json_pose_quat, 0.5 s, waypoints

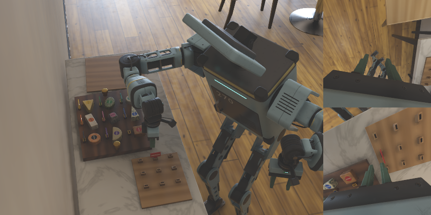R 470 -146 98, 0 -1 -100, 64 77 -1, 19. L 328 392 182, 0 0 -100, 59 -81 0, 48. Base. Camera 1306 750 1441, -52 -52 -68, -72 70 1
{"right": {"position": [0.470, -0.146, 0.098], "rotation": [0.004, 0.339, 0.941, -0.004], "gripper": 0.019}, "left": {"position": [0.328, 0.392, 0.182], "rotation": [0.002, -0.950, -0.312, 0.000], "gripper": 0.048}, "base": [0.000, 0.000, 0.000]}

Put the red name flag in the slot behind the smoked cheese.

{"right": {"position": [0.477, -0.122, 0.089], "rotation": [0.004, 0.274, 0.962, -0.001]}, "left": {"rotation": [0.001, -0.950, -0.312, 0.000]}}
